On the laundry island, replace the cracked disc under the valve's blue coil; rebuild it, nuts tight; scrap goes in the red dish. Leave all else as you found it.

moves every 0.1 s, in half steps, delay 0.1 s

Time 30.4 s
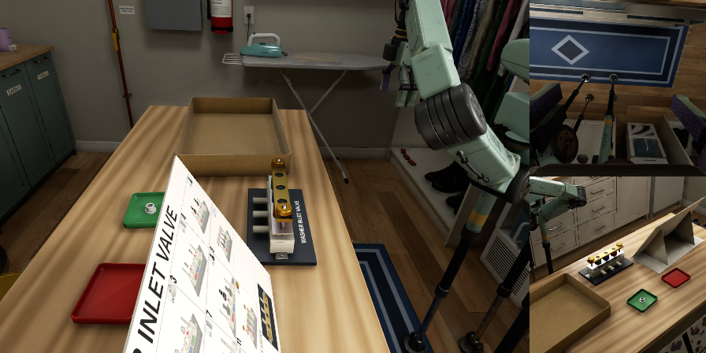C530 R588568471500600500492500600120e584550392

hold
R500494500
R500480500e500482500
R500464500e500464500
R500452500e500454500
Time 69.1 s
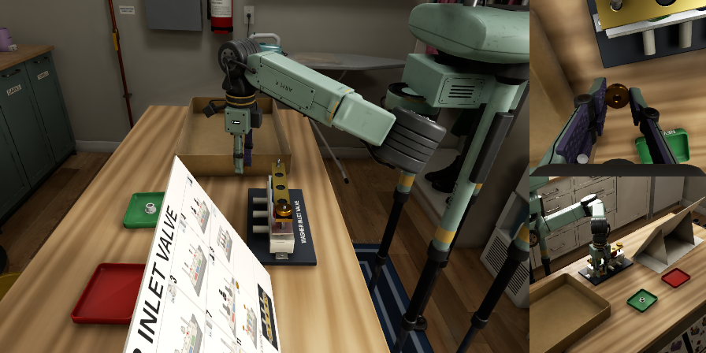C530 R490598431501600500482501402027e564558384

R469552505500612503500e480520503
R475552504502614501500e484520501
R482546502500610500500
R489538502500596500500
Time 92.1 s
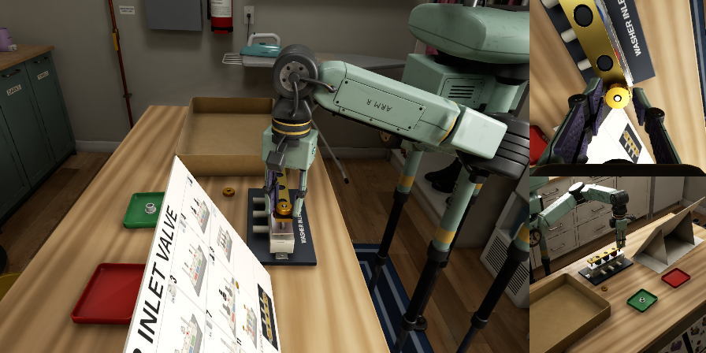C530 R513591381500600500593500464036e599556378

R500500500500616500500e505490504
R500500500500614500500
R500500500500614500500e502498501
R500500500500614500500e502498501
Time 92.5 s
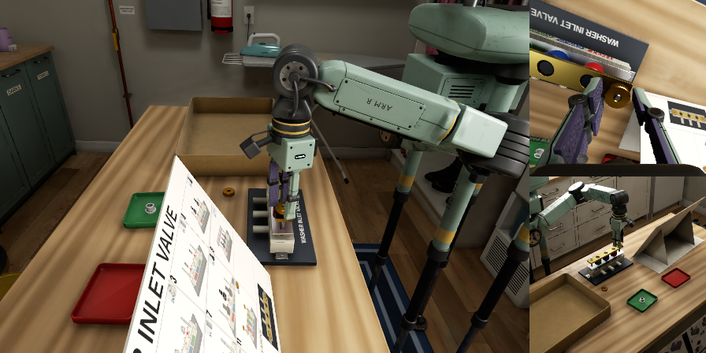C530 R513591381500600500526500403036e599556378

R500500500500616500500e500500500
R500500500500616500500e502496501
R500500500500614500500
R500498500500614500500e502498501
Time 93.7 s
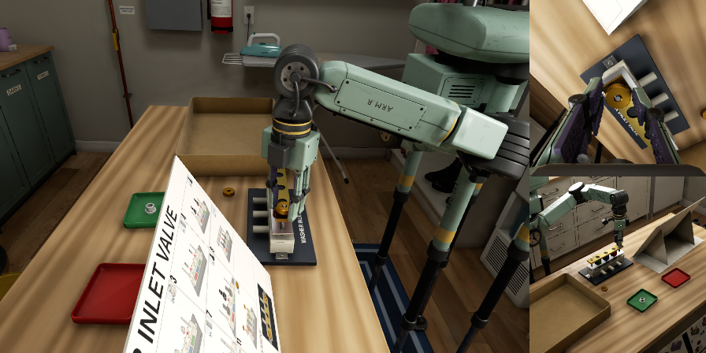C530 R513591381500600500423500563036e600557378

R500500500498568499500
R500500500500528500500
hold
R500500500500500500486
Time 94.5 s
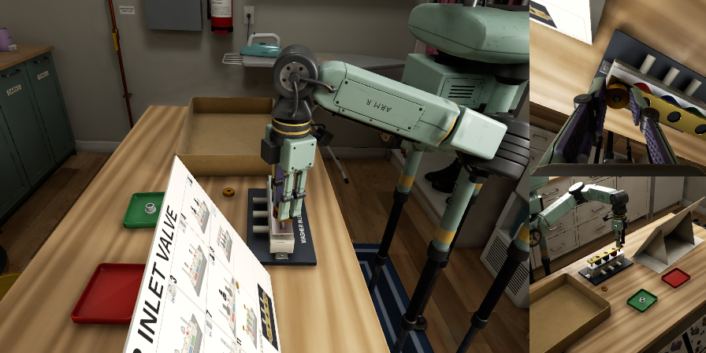C530 R513592381500600500454500589028e599557378

hold
hold
hold
R501500498500452500500
R501500498500406500500
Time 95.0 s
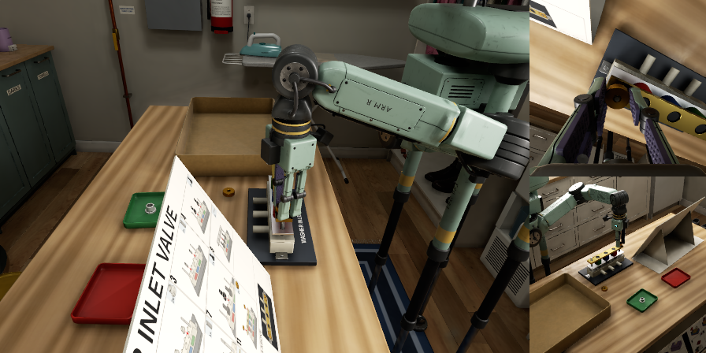C530 R513592381500600500451500587027e599557378

R501500498500386500500e511460515
R501498498500384500500e505474511
R500498500500386500500e502492504
R500498500500384500500e498502499
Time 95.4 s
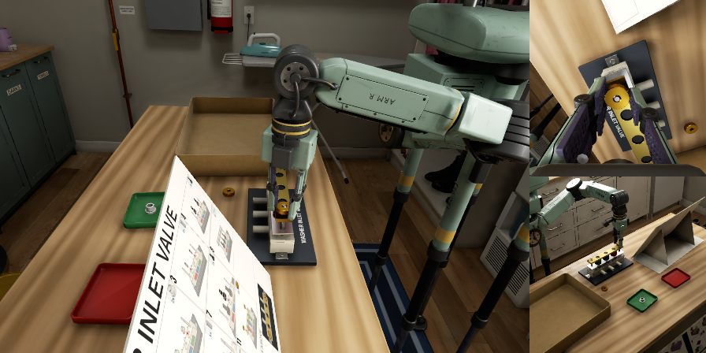C530 R513592381500600500406500535027e601551380

R502498501500386500500e500500500
R502498501500388500500e500500500
R502498501500386500500e500500500
R502498501500384500500e500494503
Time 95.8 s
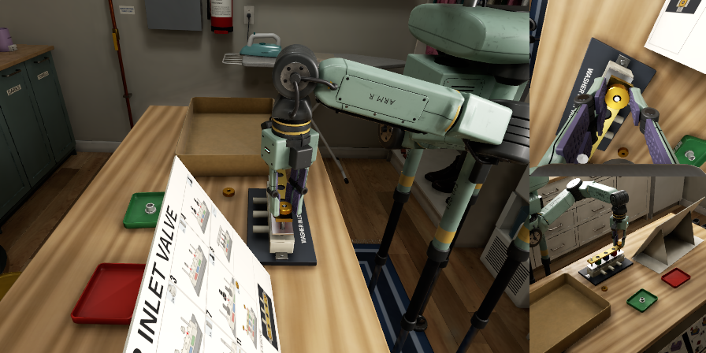C530 R513591381500600500417500445027e601551380

R502498501500384500500e500500500
R502500501500382500500e500498500
R499498502500386500500e498504499
R499500502500386500500e497500500
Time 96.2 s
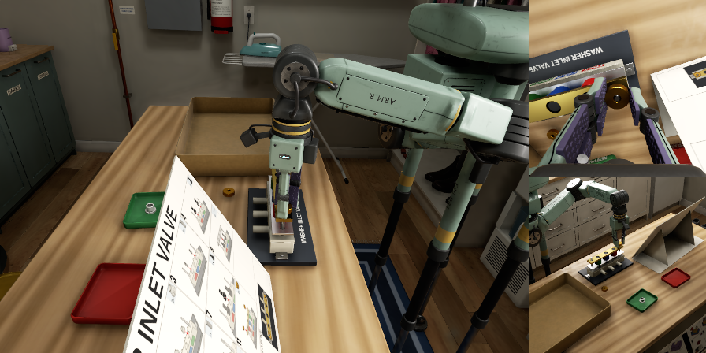C530 R513591381500600500486500401027e601551380

R499498502500388500500e498502499
R499498502500386500500
R499498502500384500500e500502500
R499498502499384502500e500502500
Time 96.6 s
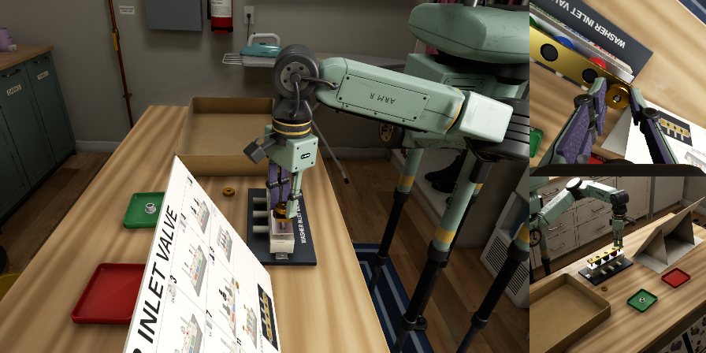C530 R513591381500600500564500423027e601550380

R499498502500388500500e498504499
R497498500500384500500e502496501
R497498500500384500500e498502499
R497498500499384502500e500498500
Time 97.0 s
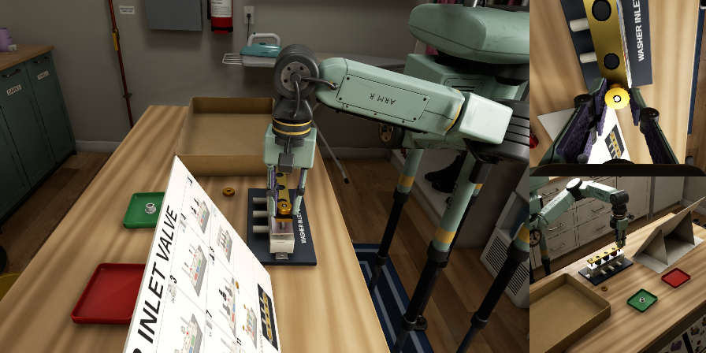C530 R513591381500600500600500495027e601551380

R498498499500384500500e498502499
R498498499500386500500e499498502
R498498499500386500500e500496503
R498498499498394499510e499496502
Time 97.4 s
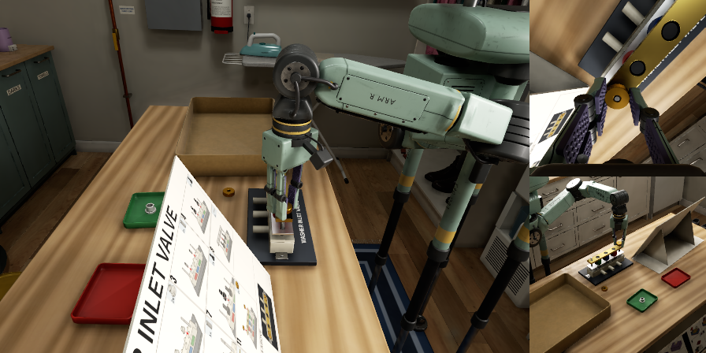C530 R513591381500600501570500571027e601551380

R498500499498432499508
Re498502499
R500500500500496500500
R500498500500508500500
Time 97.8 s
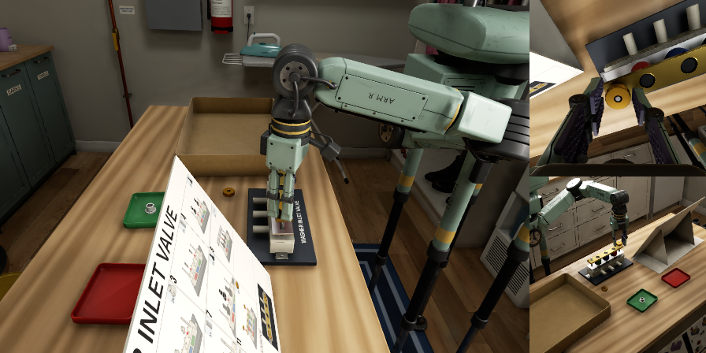C530 R513591381500600500536500593036e601551380

R500500500500546500500
R500500500500588500500
R500500500500608500500
R500500500500610500500e496514495
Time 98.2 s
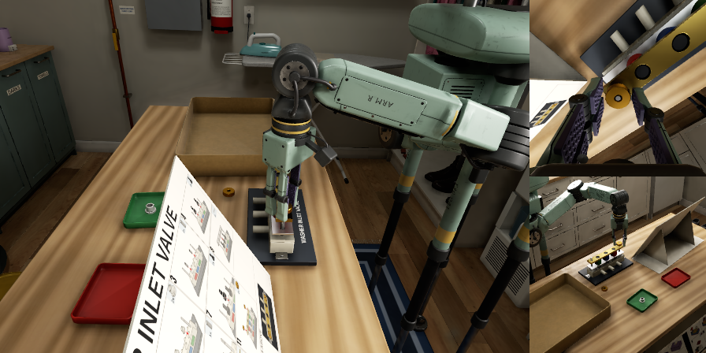C530 R513591381500600500571500571035e600553379

R500502500500612500500
R502500501500610500500e502498501
R500500500500612500500e503494502
R501498498500610500500e500500500
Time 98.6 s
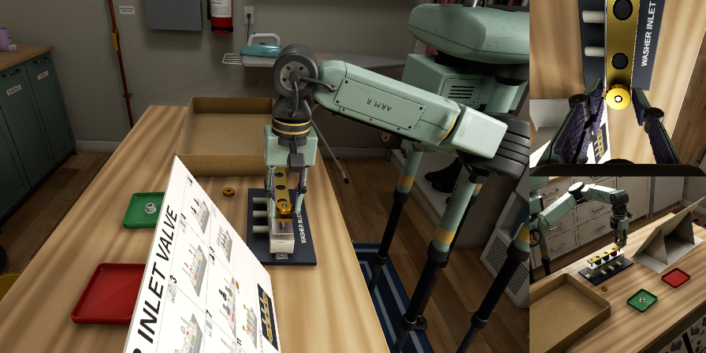C530 R513591381500600500600500507035e599556378

R500500500500610500500e500498500
R500502500500612500500
R500500500500614500500e502496501
R500500500500612500500e502498501
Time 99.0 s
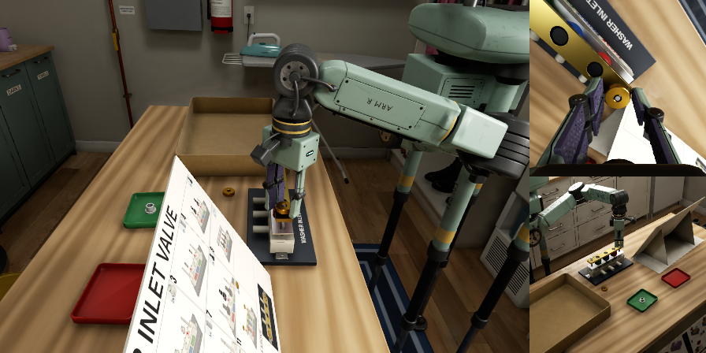C530 R513591381500600500573500432035e599556378

R500498500500612500500e500492503
R500500500500614500500e500500500
R500500500500610500500e498504499
R500500500500612500500e502498501
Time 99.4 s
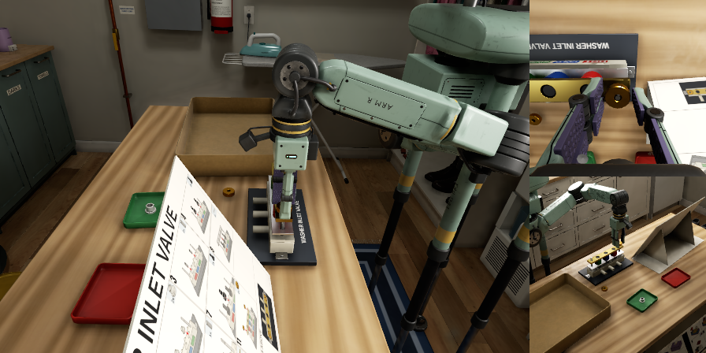C530 R513591381500600500501500400035e600555378

R500500500500612500500
R500500500500614500500e502494501
R500502500500610500500
R500500500500610500500e500494503
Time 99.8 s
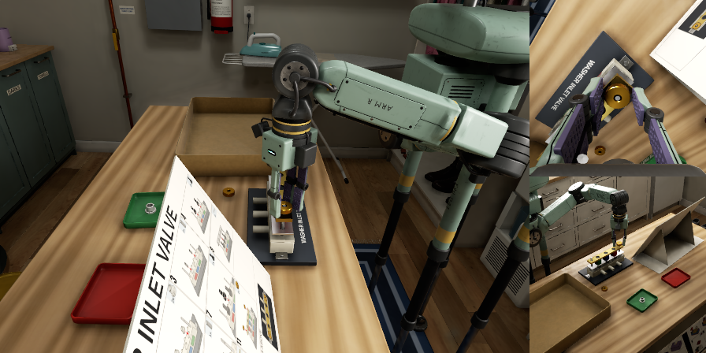C530 R513591381500600500421500439035e600556378

R500500500500610500500e499496502
R500498500500604500500
R500500500500566500500
R500502500500526500500
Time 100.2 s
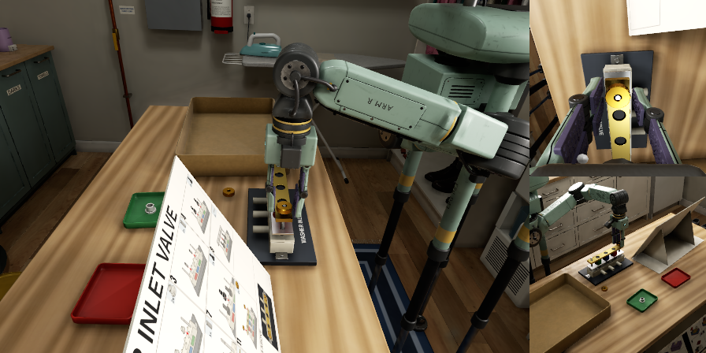C530 R513591381500600500401500510035e599556378

R500500500
R500500500500500500487
hold
hold
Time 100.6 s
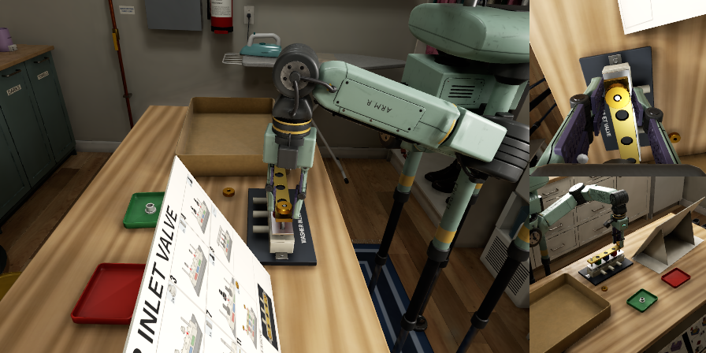C530 R513591381500600500401500515031e599558378

hold
hold
hold
R500500500500492500500
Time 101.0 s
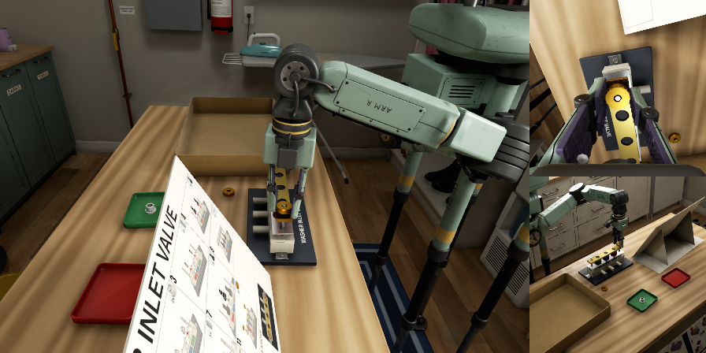C530 R513591381500600500401500515027e599558378

R500500500500454500500
R500500500500414500500
R500500500500394500500e509462514
R500500500500390500500
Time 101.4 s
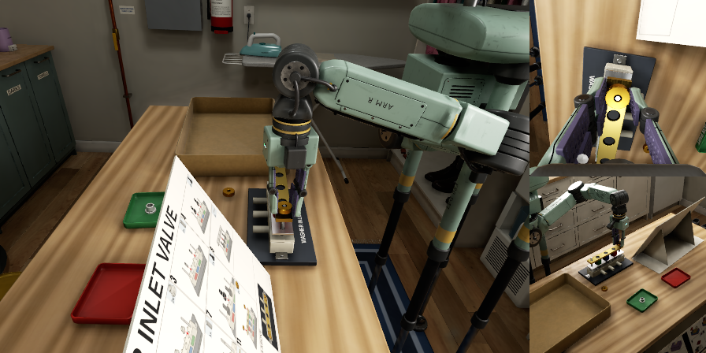C530 R513591381500600500404500473027e600555378

R500500500500390500500e501488506
R500500500500390500500
R500500500500390500500e497506498
R500500500500390500500
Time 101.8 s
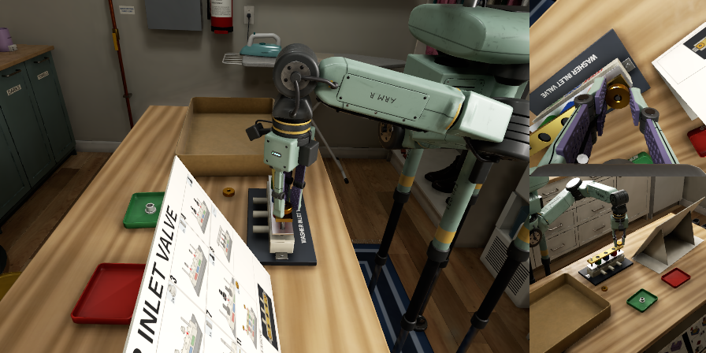C530 R513591381500600500452500412027e601550380

R500500500500388500500e498502499
R500500500500388500500e498502499
R500500500500390500500e498502499
R500500500500388500500e500500500
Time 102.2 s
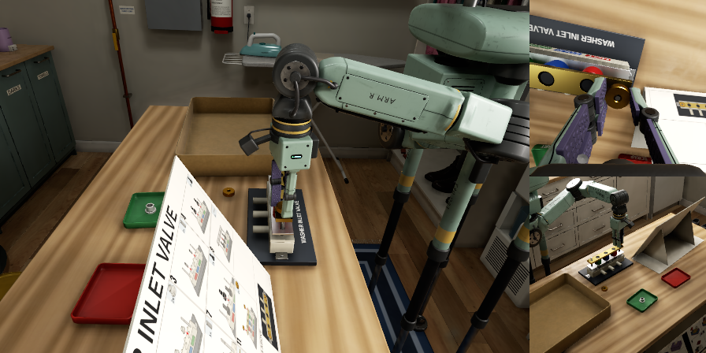C530 R513591381500600500531500405027e601551380

R500500500500390500500e502496501
R500500500500390500500e498502499
R500500500500390500500e500500500
R500500500500388500500e498504499
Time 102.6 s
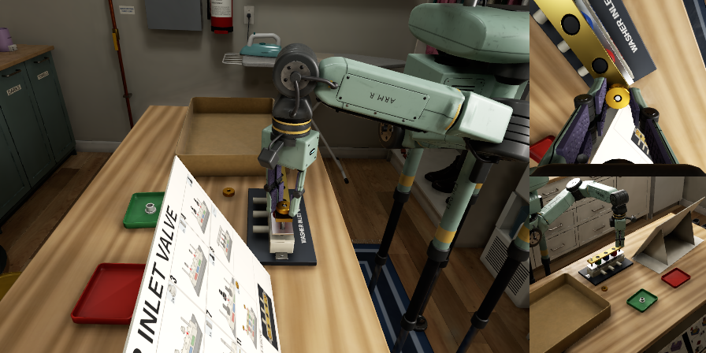C530 R513591381500600500590500457027e601551380

R500498500500388500500e500500500
R500498500500386500500e498504499
R500496500500384500500e500494503
R500496500500386500500e499490504
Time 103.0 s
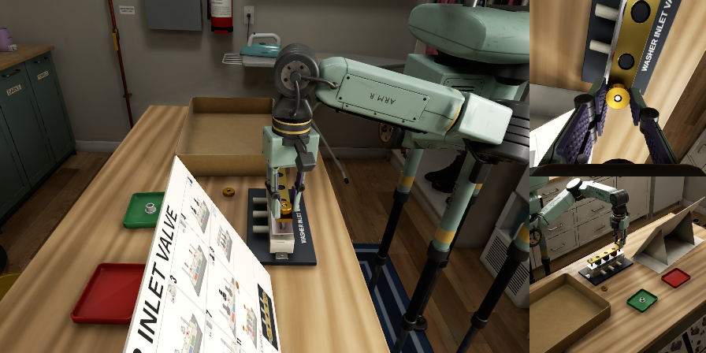C530 R513591381500600500593500536027e601551380

R500494500500384500500e500492503
R500496500500394500500e498500499
R500498500500430500500
R500500500500474500500
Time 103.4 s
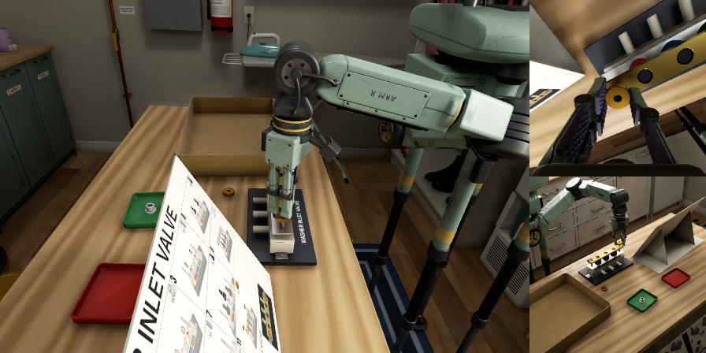C530 R513590381500600500540500591027e601550381

hold
R500500500
R500498500
R500484500
R502470501500504500500e491504499
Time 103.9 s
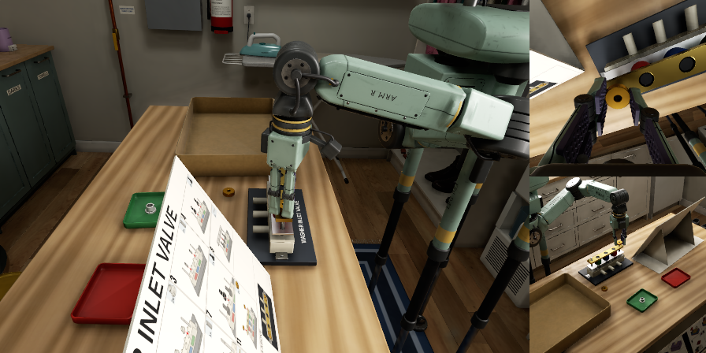C530 R513590381500600500536500593027e601550381

R504470501500526500500e489514495
R507478500500554500500e493518493
R516484499498580499500
R524488498498594499500e512510497
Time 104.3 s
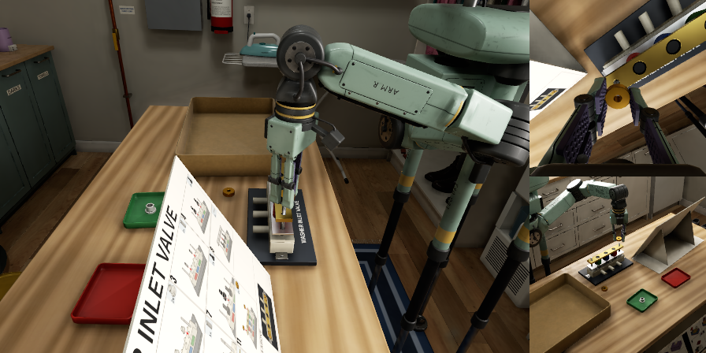C530 R514584381500600500560500580027e600552380

R530492492500602500500e529494504
R534496490501604498500e530498502
R535502486501604498500e535498503
R534508483500606500500e536504501
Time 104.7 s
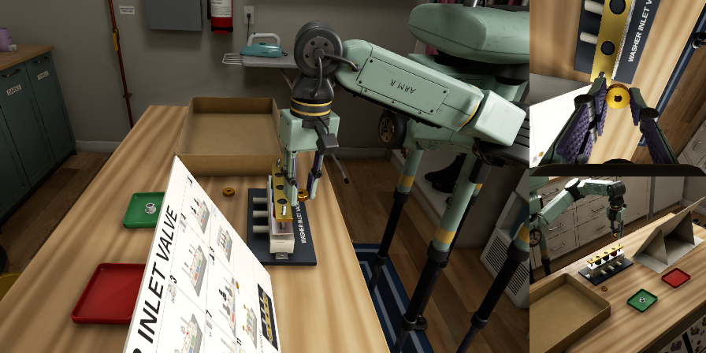C530 R520583380500600500596500528027e605552380

R532516479500606500500e538504502
R530522475500606500500e535506503
R525528471501604498500e529512501
R523534472500606500500e526516499
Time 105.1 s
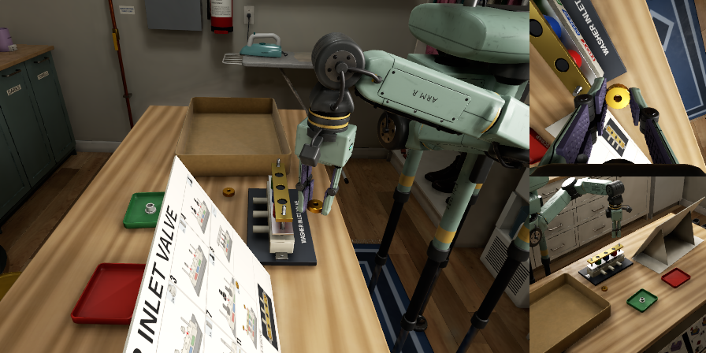C530 R527587375500600500584500445027e612553380

R517538473500606500500e522520496
R513540475500606500500e517516497
R510544475500606500500e512518497
R508546479500606500500e516514499
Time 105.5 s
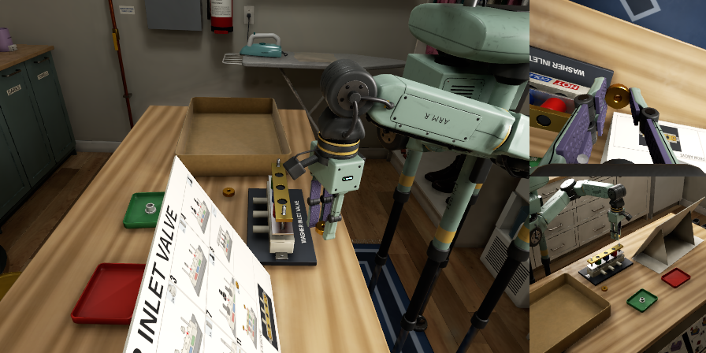C530 R531595369500600500522500402027e617557380

R504546484500604500500e514516498
R503546485499604502500e512530494
R503546490500604500500e510518497
R501544491500606500500e507516497
